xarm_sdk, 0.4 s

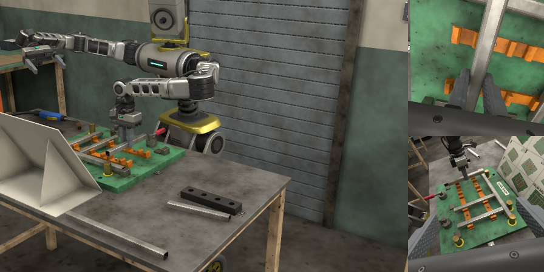R 437 -270 304, 2 91 -42, 100 -2 0, 110. L 384 141 90, -1 0 -100, 19 -98 0, 20. Base. Camera 1321 1393 726, -68 -63 -36, -69 73 2
right.set_servo_cartesian([436.7, -270.2, 303.8, -179.6, -65.0, 88.4])
right.set_gripper_position(850)
left.set_servo_cartesian([383.5, 141.1, 90.4, -179.7, 0.3, 11.0])
left.set_gripper_position(152)
base.move(0.0, 0.0, 0.0)

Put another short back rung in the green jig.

right.set_servo_cartesian([436.6, -270.4, 303.6, -179.7, -65.0, 88.4])
left.set_servo_cartesian([384.8, 79.5, 83.7, -180.0, 0.2, 11.0])
left.set_gripper_position(0)
base.move(-0.1, 0.0, 0.0)
